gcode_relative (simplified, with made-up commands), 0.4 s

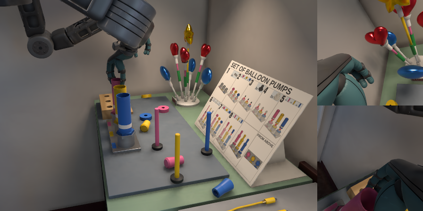R 330 118 960, 0 0 -100, -46 89 -1, 38, tips 15 19 124, 24 73 126, 7 72 125, -10 41 59. L 477 350 1015, 0 -1 -100, -81 -58 1, 56, tips 15 -11 125, 23 -82 126, 6 -83 125, -10 -40 66. Base. Camera 209 -912 1285, 25 89 -38, 96 -27 -1

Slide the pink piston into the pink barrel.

T1 G91 G1 X0.8 Y0.2 Z0.8 A0.6 B0.3 C-21.2 S22.8
T1 M100 (thumb) 0.9 4.0 -1.5
T1 M100 (index) -0.2 -1.7 -0.8
T1 M100 (middle) -0.8 -2.5 -1.3
T1 M100 (ring) 0.0 0.5 -1.1
T2 G91 G1 X0.0 Y0.0 Z0.0 A0.0 B0.0 C0.0 S56.8
